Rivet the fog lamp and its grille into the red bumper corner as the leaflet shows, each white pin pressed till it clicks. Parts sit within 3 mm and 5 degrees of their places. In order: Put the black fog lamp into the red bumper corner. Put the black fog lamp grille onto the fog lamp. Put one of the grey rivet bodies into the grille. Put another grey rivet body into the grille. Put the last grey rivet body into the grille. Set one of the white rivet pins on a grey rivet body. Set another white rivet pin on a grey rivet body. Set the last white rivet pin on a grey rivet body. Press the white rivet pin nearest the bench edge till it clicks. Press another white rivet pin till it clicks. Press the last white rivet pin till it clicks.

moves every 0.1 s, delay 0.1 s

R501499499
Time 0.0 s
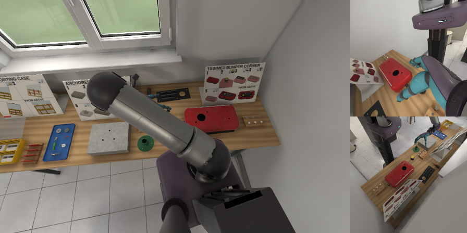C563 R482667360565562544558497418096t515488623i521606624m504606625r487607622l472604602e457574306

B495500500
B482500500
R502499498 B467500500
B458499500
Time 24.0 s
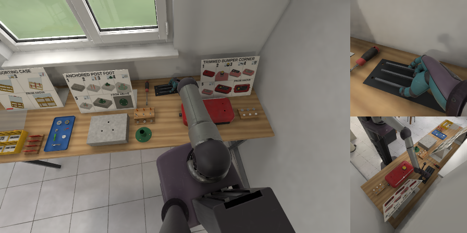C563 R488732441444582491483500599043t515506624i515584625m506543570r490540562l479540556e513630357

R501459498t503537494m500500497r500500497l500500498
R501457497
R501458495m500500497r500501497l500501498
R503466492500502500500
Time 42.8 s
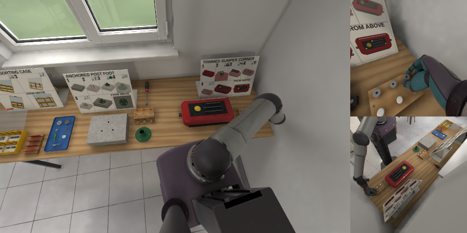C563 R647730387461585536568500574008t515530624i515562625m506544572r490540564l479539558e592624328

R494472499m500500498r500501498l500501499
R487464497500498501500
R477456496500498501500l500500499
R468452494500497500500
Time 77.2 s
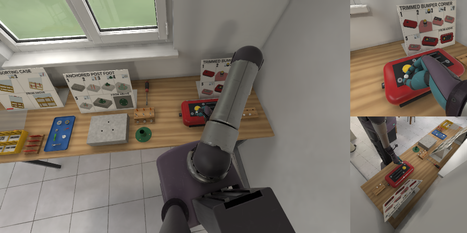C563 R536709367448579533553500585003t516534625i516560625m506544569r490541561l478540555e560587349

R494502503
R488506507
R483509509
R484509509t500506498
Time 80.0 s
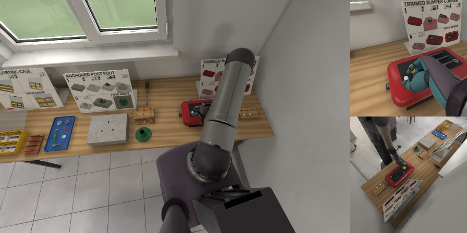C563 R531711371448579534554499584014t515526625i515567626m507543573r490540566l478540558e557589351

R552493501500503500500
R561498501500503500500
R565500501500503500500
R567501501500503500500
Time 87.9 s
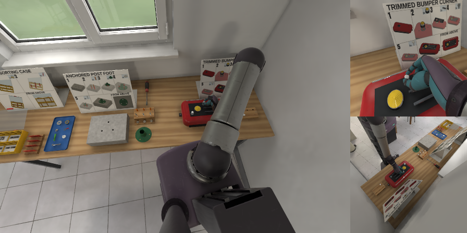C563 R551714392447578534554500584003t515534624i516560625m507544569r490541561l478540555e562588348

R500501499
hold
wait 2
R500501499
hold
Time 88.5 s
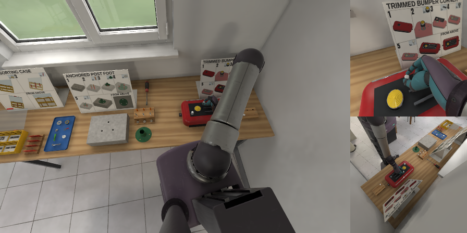C563 R551715392447578534554500584003t515534624i516560625m507544569r490541561l478540555e562589349

R500502499
R500502499t501503499
Rt500501500i500499500
Rt500499500i500501500
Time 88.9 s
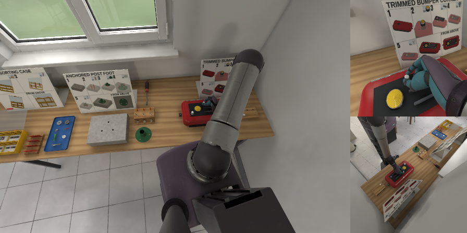C563 R551715392447578534554500584003t515534624i516560625m507544569r490541561l478540555e562590349

Rt500497500i500503500
Rt500495500i500505500
R499500499t500494500i499506500m500500502r500500502l500500502
Rt500496500i499504500m500499503r500499503l500499503
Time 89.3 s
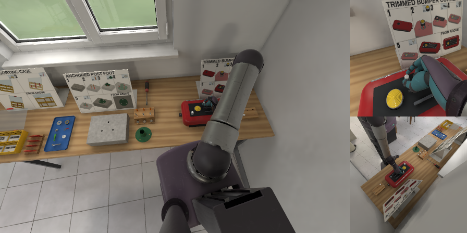C563 R551716392447578534554500584009t515530624i516564625m507544569r490541561l478540555e562590349

Rm500499504
R500498499m499500502r500500502l501499502
R500490499m499500502r500500502
R503482498500501500500m500501502l500500501
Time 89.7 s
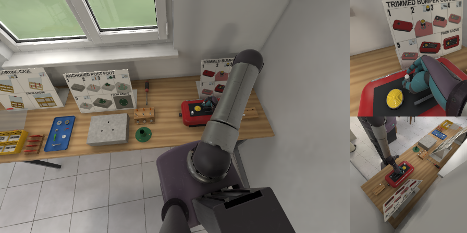C563 R551715392447578534554500584013t515527624i515567625m506543573r490540565l479539559e562590349

R515480495500502500500l500500501
R529485492500503500500e511487490
R545492488500503500500e521495487
R554497486501503500500e527501485
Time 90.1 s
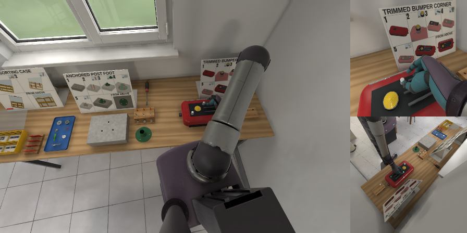C563 R559710390448578535556500583014t515527624i515567625m507544574r490540566l479539560e565585345

R560500484500503500500e530503483
R561501484500503500500
R561501484500503500500
R560501484500504500500
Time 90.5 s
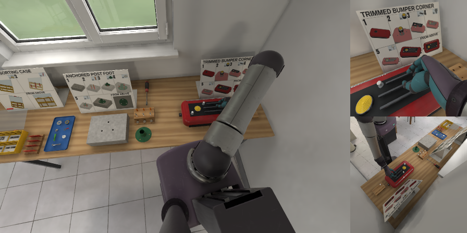C563 R580710385449578537559500581014t515527624i515567625m507544574r490540566l479539560e576586339

R560501484500504500500
R560500484500504500500
R560501484500503500500
R560501484500503500500
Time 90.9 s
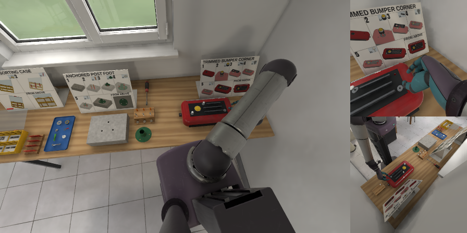C563 R601711380451578540563500578014t515527624i515567625m507544574r490540566l479539560e584589333

R557506485500503500500
R553512486500504500500
R542523489500504500500
R531532491
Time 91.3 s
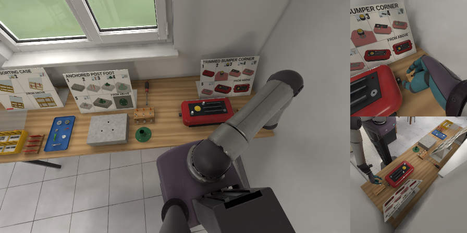C563 R619713376452577541565500576014t515527624i515567625m507544574r490540566l479539560e590594329

R519537494500503499500
R511534496
R505527498
R501519499
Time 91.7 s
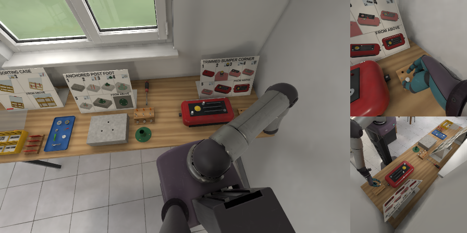C563 R626727374453578542567500574014t515527624i515567625m507544574r490540566l479539560e595610326

R499511500
hold
hold
hold
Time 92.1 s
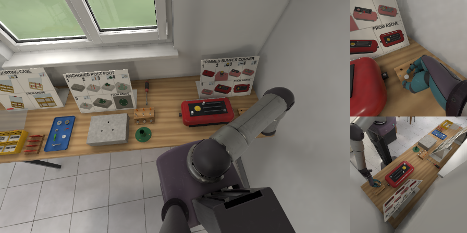C563 R626730374454578542567500574014t515527624i515567625m507544574r490540566l479539560e595613326

hold
Rt500504500i500495500
hold
Rt500504500i500495500
Rt500504500i501495500
Ri501495500
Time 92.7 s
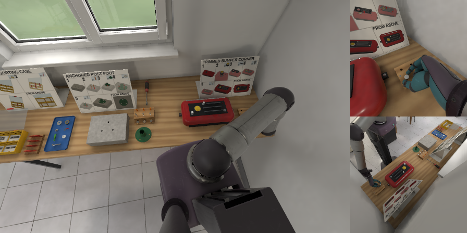C563 R626730374454578542567500574007t515531624i515562625m507544574r490540566l479539560e595612326

Rt499504500i500497500
Rt500502499i500497499
Rt500503499i500496499m500500497r500501498l500501498
R500496499t501505499i501494499r500500497
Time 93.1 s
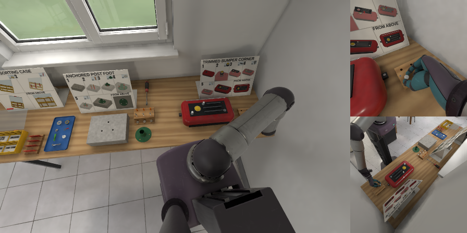C563 R626730374454578542567500574004t515532624i516560626m507544574r490540566l479539559e595612326

R500489499501499500500m500500497l501500497
R497479499501498500500m500500497r500500497l500500498
R492471499500497500500i501495498l500500498
R485463500500495500500
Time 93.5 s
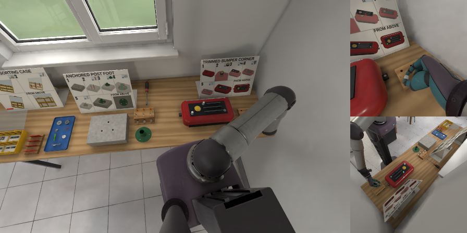C563 R625725374453577542567499575004t515533625i516559626m507544570r490540562l479540556e594607326

R478456500500494500500t500504499i500496499
R467457500500493500500t500505499i500496499
R455465500500493500500
R447478501500493501500i501495498m500500499
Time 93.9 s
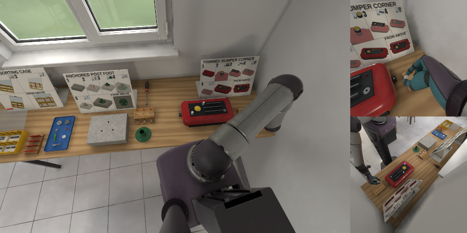C563 R617711374451578539561499579004t515533625i516559626m507544569r490540561l478540555e589592329

R444489501500493501500
R451497500500494501500
R463502500500495500500
R477504500
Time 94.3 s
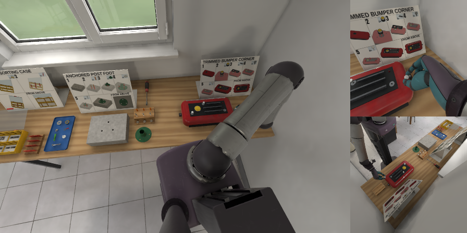C563 R601707374448578535556500583004t515533625i516559625m507544568r490540561l478540555e585587331

hold
R495501499
hold
hold
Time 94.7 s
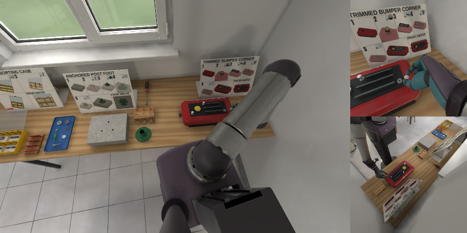C563 R595709374447578534554500584004t515533625i516559625m507544568r490540561l478540555e584587333

hold
R494502502
R488506506
R482509509
R482509510
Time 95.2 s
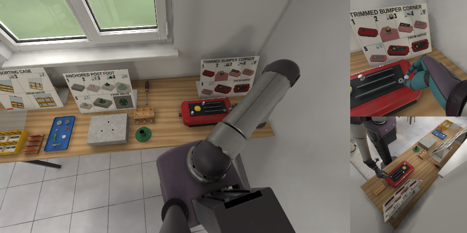C563 R593710376447578534554500584004t515533625i516559625m507544568r490540561l478540555e583588334

R486508507
R492507504t501505498r499501499
R496507501
R498506500
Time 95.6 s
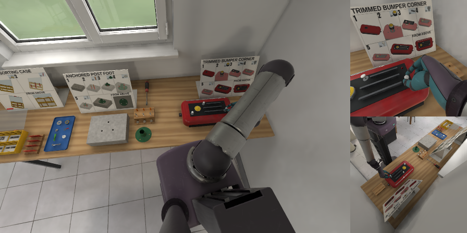C563 R588713378447578534554500584004t515533624i516559625m507544568r490541561l478540555e582591336

R499504499
hold
hold
hold
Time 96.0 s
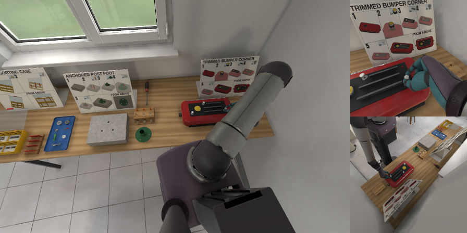C563 R588715378447578534554500584004t515533624i516559625m507544568r490541560l478540555e582592336

R499500499
R499501499
R499502499
R500502499t501504499i500497499
Rt500501500i500499500
Rt500499500i500501500
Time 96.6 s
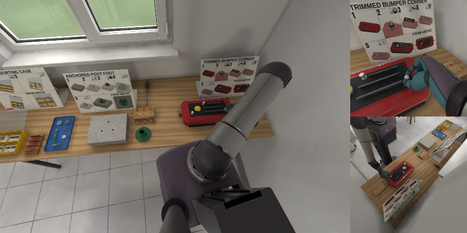C563 R588715378447578534554500584004t515533624i516559625m507544568r490541560l478540555e582593336

Rt500497500i500503500
Rt500495500i500505500
Rt499494500i499507500m500500502r500500502l500500502
Rt499497500i499505500m500499503r500499503
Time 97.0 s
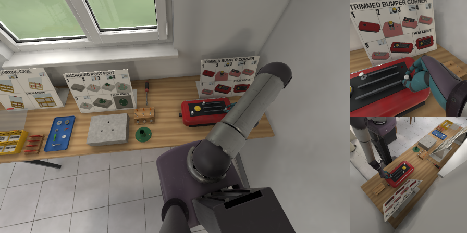C563 R588716378447578534554500584008t515530624i516562626m507544568r490541560l478540555e582593336

Rt500499500m500499504r500499504
R499498499m500499503l501500502
R499490499m499500502r500500502
R499480499m499501502r500500502
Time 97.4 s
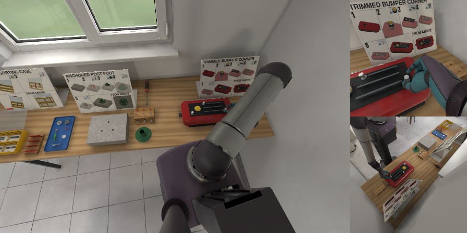C563 R588715378447578534554500584013t515527624i515567626m507543573r490540565l478540558e582592336

R499473499l500499501
R499472499
R499480499
hold
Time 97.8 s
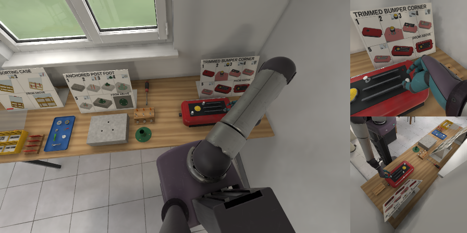C563 R588708378447578534554500584014t515527624i515567626m506544574r490540566l478539559e581586335

hold
hold
R500499499
Rt515505500i500511501m500499504r500500501
Rt539524492i499538496m499509530r500500517l501499504
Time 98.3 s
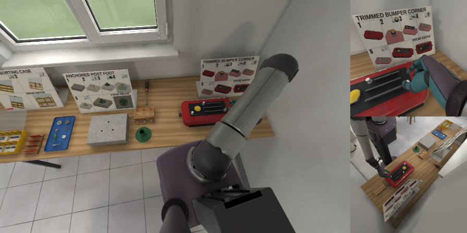C563 R588706378447578534554500584014t515527624i515568626m506544574r490540566l478539559e580583335

Rt549543477i507561483m497551551r497527548l497508529
Rt535556461i508556476m498596531r492579546l487543544
Rt502557456i509534480m500594498r493597514l479576524
Rt490537469i506513490r496575483l485573496
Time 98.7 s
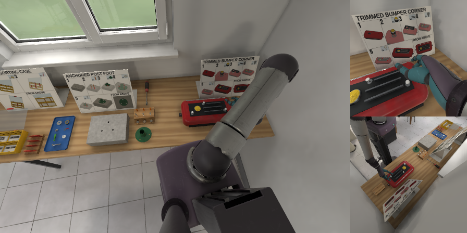C563 R588706378447578534554500584032t571577595i521632608m503616626r484591622l469561601e580583335

Rt490515488i504507493m501517487r500524488l494537487
Rt496500502i499493506m500500499r501503497l500510492
Rt497486511i492464523m499463518r501479512l500496503
Rt489472514i490430527m500415506r504431509l505466513
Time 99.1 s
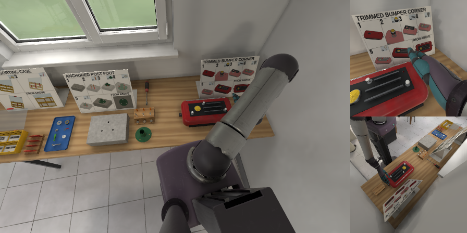C563 R588706378447578534554500584027t559602575i525639602m504647608r483637605l459617591e580583335

Rt477460508i495422514m502408470r506409475l514430498
Rt469457496i499448502m502439453r506431451l516432469
Rt476469493i501478497r503473455l507459460
Rt486483494i500496499l505490472
